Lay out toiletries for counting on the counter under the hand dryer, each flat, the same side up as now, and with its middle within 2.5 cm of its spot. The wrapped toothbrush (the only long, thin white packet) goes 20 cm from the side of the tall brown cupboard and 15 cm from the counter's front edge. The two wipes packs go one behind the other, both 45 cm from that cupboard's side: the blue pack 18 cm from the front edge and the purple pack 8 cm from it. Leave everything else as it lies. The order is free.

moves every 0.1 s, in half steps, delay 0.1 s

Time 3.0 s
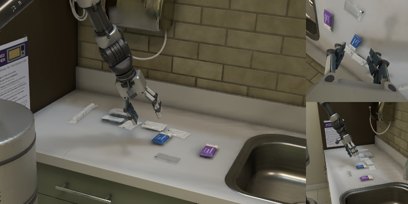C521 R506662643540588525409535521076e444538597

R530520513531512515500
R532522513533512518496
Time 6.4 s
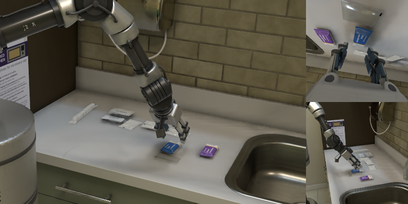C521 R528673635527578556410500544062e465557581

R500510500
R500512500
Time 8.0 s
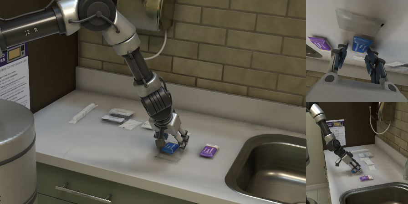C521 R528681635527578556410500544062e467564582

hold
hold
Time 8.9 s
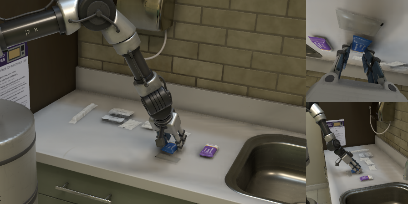C521 R528681635527578556410500543036e467563582

hold
hold
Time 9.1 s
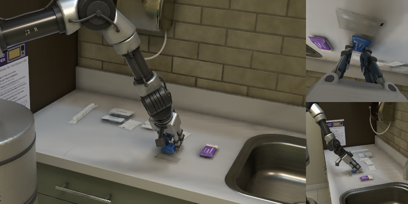C521 R528681635527578556410500544029e467563582

hold
R500490500
R500470500
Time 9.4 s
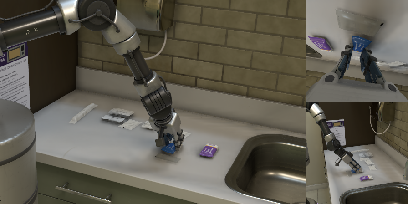C521 R528681634527578556410500544029e467563582

R502454500
R500450500
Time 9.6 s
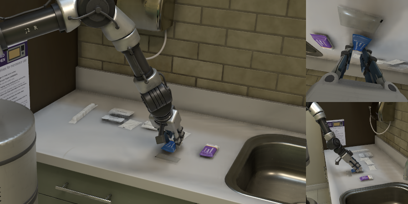C521 R528676635527578556410500544029e465559581

R500464500
hold
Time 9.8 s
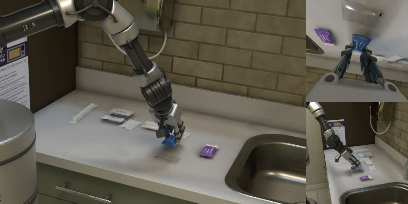C521 R528671635528578556410500544029e464556581

hold
hold
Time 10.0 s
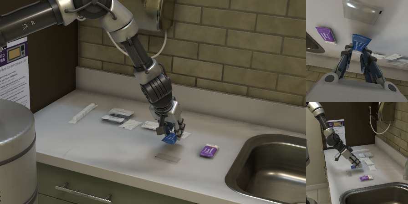C521 R528671635527578556410500544029e464556581

hold
hold
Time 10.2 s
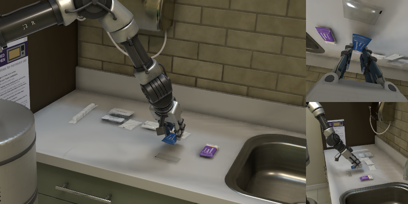C521 R528671635527578556410500544029e464556581

hold
R479498501
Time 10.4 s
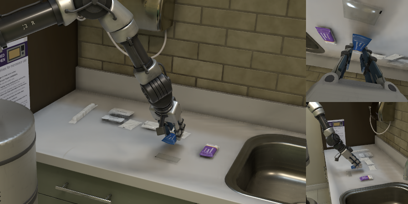C521 R528671635527578556410500544029e464556581

R452496504498498502500
R421496507496494501500
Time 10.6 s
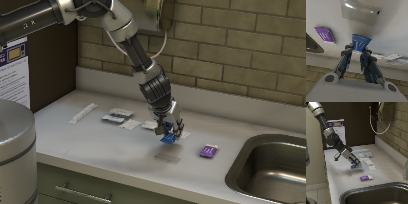C521 R524671635527578556410500543029e463553582

R402496509495492503500
R390502508495492503500
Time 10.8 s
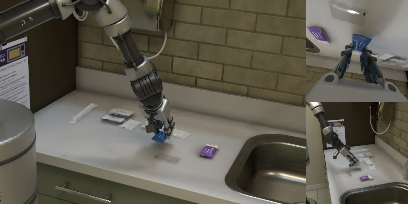C521 R514671636525579555409500541029e460549583

R390510508495492503500
R412532507
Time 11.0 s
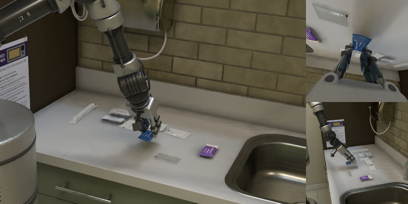C521 R505671636523580555408500539029e458547585

R441550505
R473550502
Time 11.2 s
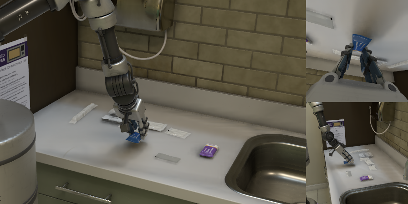C521 R496676637522581554407500538029e456547588

R490538500500500502528
R498518500500500500500
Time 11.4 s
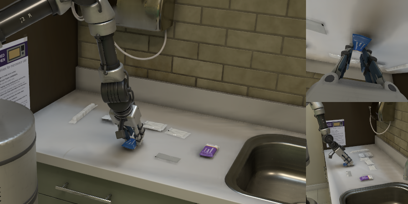C521 R495680637522581554407500538029e457550590

hold
hold
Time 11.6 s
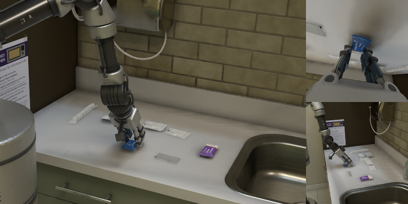C521 R495681637522581554407500538040e458551590

hold
hold
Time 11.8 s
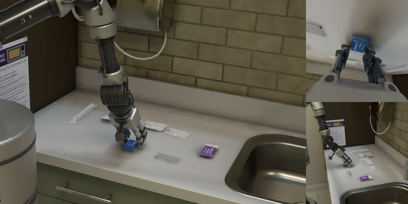C521 R495681637522581554407500538056e458551590

hold
hold
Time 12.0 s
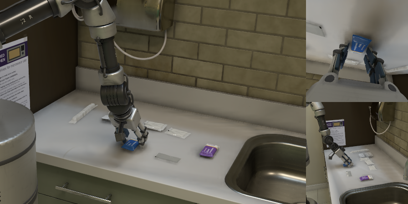C521 R495681637522581554407500538057e458551590

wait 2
R502484500
R502468500
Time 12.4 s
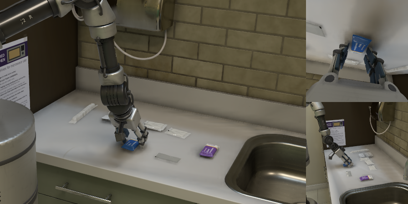C521 R495680637522581554407500538057e457550590

R513446499502500500500
R526436496502498498500
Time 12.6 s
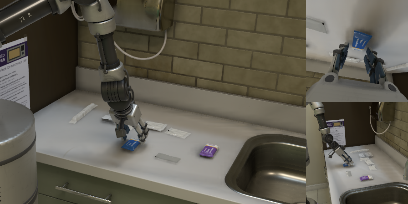C521 R495677637522581554407500538057e457548589

R558446488502498498500
R586468484504500499503
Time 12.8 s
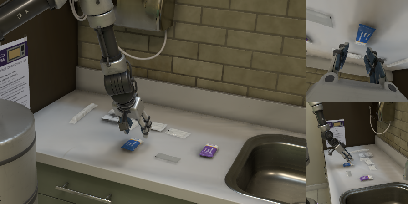C521 R500669636522580556407500537057e455543585

R600488482504500499500
R605498481504500499503
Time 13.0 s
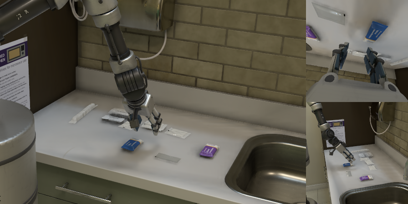C521 R511667634522579557407500537060e458545582

R603504480504500499500
R601506480505500497500
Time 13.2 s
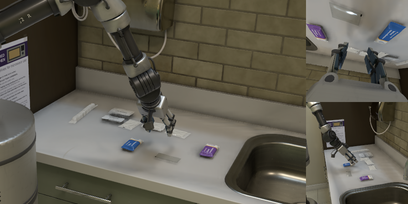C521 R521668632522578558407499537062e462550579

R605504481
R605504481503500497503
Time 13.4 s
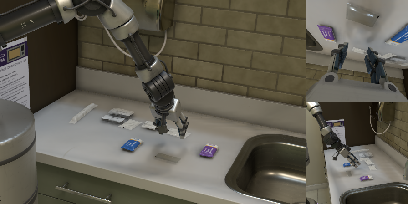C521 R532668630523577559407500536062e466556576

R602504482505500497500
R599506481
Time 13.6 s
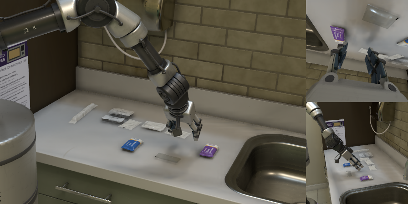C521 R540668629523577560407500536065e468560575

R583504486
R564502490502500498500
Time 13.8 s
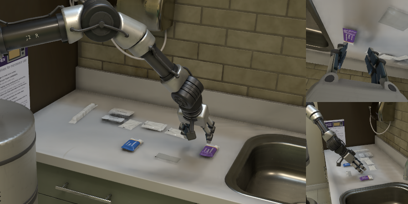C521 R551669626523576561407499536065e472572572

R540500495
R521500497
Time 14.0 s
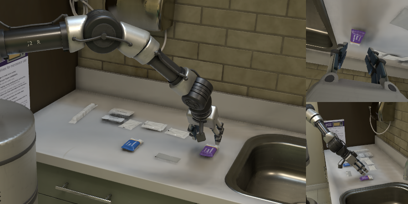C521 R555669626523576561407499536065e473575572

hold
R502500500
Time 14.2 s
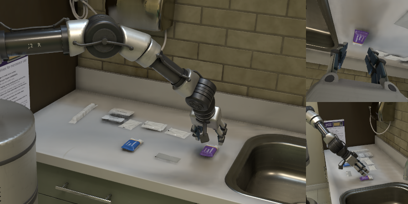C521 R557669625523575562407499536065e473578571

hold
hold
R504510511
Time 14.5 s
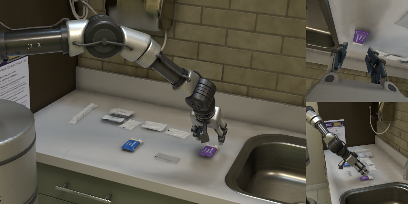C521 R557669625523575562407500536065e473578571

R507522524500502500500
R509542535
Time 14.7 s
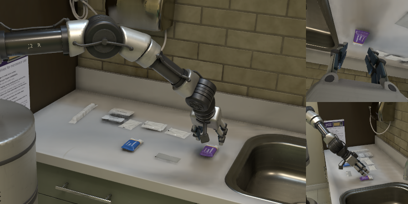C521 R558670627523575562407499536065e474582572

R511550533
R505546522
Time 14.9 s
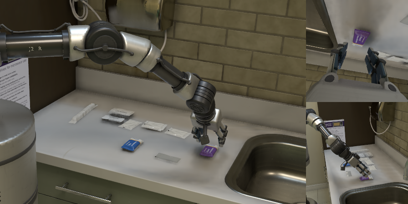C521 R559675630524575561407499537065e473589574

R502532509
R502516500
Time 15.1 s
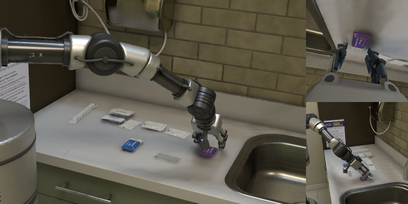C521 R559680632524576561407499537065e473594575

hold
hold
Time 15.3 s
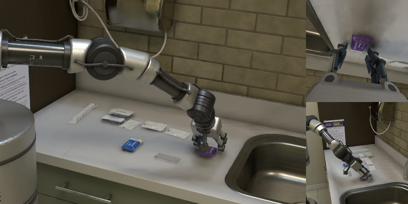C521 R559681632524575561407500537065e473595575

R500500500500500500464
hold
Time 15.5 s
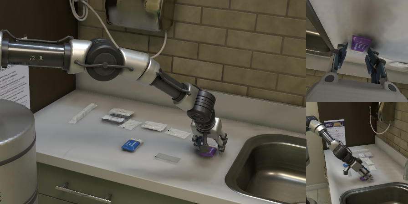C521 R559681632524575561407500537065e473595574

hold
hold
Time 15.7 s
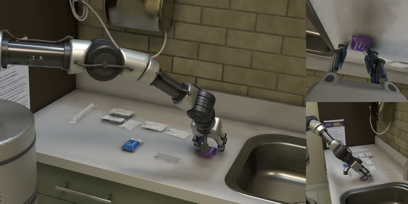C521 R559681632524575561407500537055e473595574

hold
hold
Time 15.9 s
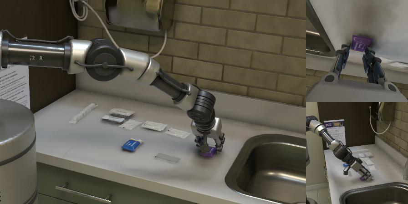C521 R559681632524575561407500537039e473595574

hold
hold
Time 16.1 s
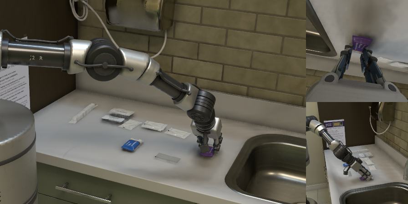C521 R559681632524575561407500537029e473595575

R500496500
R500480500
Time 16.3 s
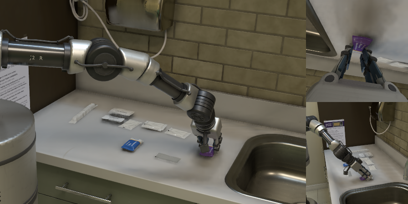C521 R559681632524575561407500537029e473595575

R500462500
R500450500
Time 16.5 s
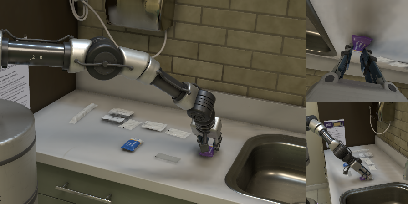C521 R559679632524575561407500537029e473591575

R500454500
R500470500
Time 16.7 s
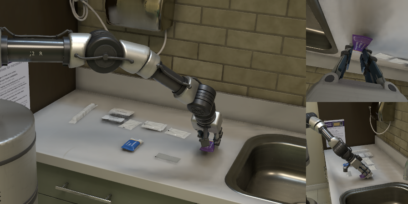C521 R559673632524575561407500537029e473586575

R500490500500500500500
hold
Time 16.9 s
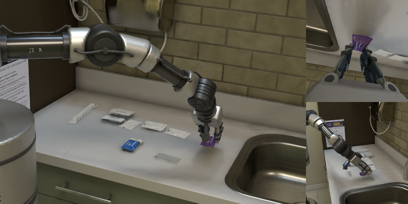C521 R559671632524575561407500537029e473585575

hold
hold
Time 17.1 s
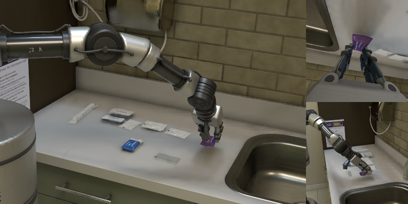C521 R559671632524575561407500537029e473585575

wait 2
R480498496
R457498490498500500500
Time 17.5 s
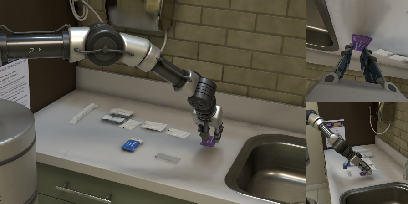C521 R559671632524575561407500537029e473583574

R428496484
R409498477496500501500
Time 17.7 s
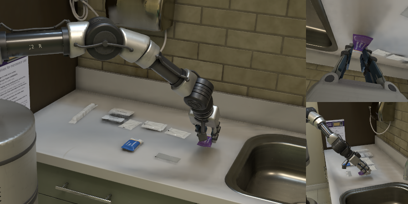C521 R554671631524575561407500537029e472573575

R395498474493500505500
R393500474493500505500
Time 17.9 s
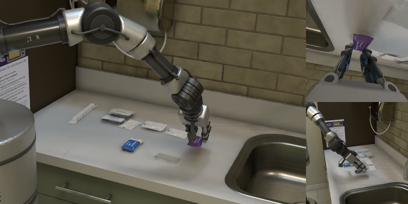C521 R544671628525576560407501537029e469563574

R393500476493500505500
R389500475
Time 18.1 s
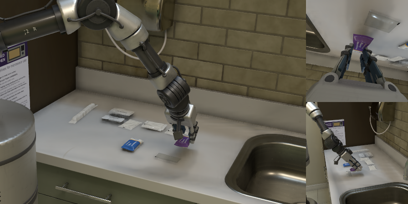C521 R533670626524578558407501538029e466555574

R391498475495498505500
R391500475493498505500
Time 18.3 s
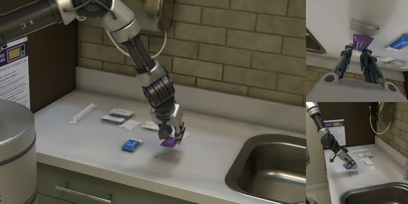C521 R522670623524579556407500538029e463549574

R393500476493498505500
R391502475493500503500
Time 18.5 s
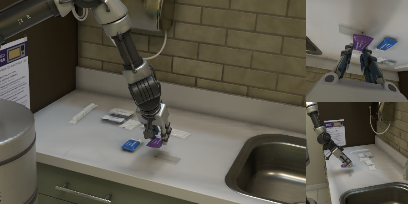C521 R511670620522581554407500538029e460543575

R395508476495500503500
R399518477
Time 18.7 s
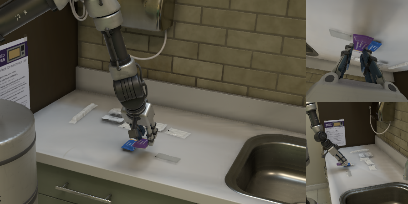C521 R499670618522582552408501538029e457540575

R424536483
R449550489498498502500
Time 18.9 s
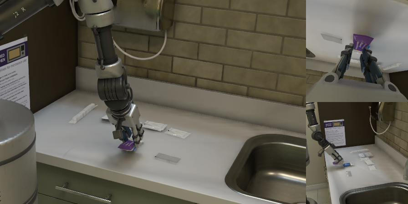C521 R489672615522583552408500538029e457540576

R476550497
R492536500500500502529
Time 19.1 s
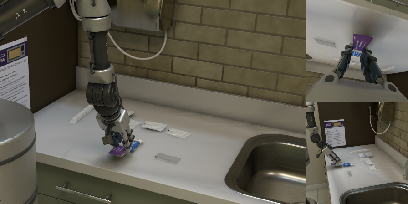C521 R485678614521583551407500537029e459544577

R500518500
hold
